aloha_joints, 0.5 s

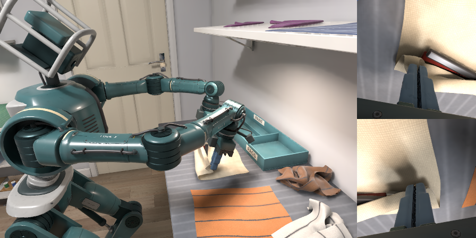R joints 88 18 -89 60 101 -102 43, 523 -118 31, -31 1 -95, 0 -100 -2, 2. L joints 90 11 -88 57 100 -102 47, 527 68 51, -27 0 -96, 1 -100 0, 2. Torso joints 268. Base. Camera 345 -774 498, 9 92 -39, 99 -13 -7
[1.567, 0.194, -1.531, 0.992, 1.745, -1.784, 0.828, 0.02, 1.536, 0.316, -1.554, 1.047, 1.764, -1.783, 0.749, 0.02, 0.268, 0.000, 0.000, 0.000]

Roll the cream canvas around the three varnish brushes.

[1.573, 0.148, -1.535, 0.909, 1.695, -1.746, 0.782, 0.00, 1.536, 0.317, -1.554, 1.047, 1.764, -1.783, 0.749, 0.00, 0.268, 0.000, 0.000, 0.000]
